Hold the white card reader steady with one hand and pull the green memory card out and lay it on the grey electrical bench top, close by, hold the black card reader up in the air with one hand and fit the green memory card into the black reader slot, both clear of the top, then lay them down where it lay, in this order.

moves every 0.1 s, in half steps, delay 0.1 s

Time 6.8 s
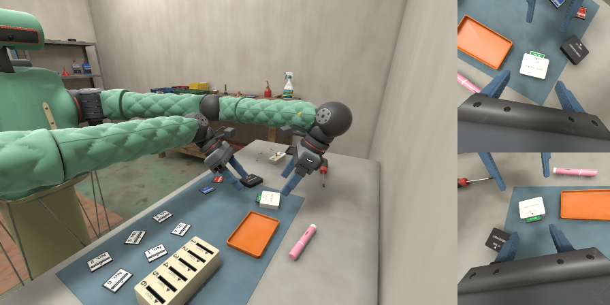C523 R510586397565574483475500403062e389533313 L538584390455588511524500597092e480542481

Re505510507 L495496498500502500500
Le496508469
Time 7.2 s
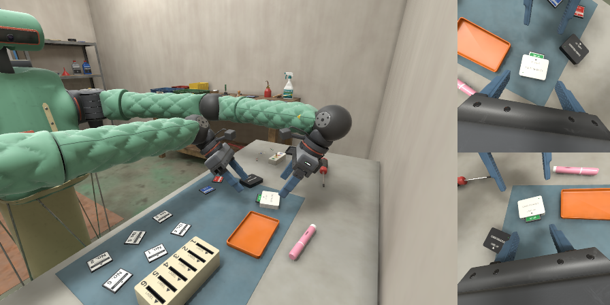C523 R510587397565574483475500403062e389534313 L537585389454588512525500597092e480541480

hold
hold
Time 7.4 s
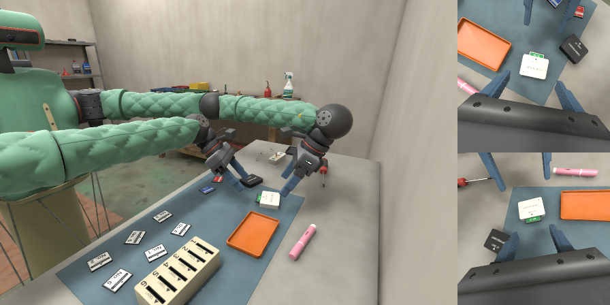C523 R510586396565574483475500403062e389533313 L538584389455588512525500597092e480540480

hold
R496494500 L494496500
R494494500
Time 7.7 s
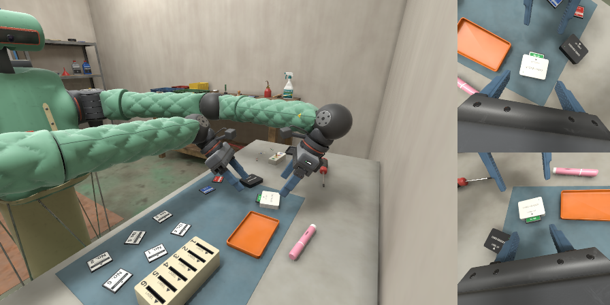C523 R510586397565574483475500403062e389533313 L538584389455588512525500597092e480540480

hold
hold
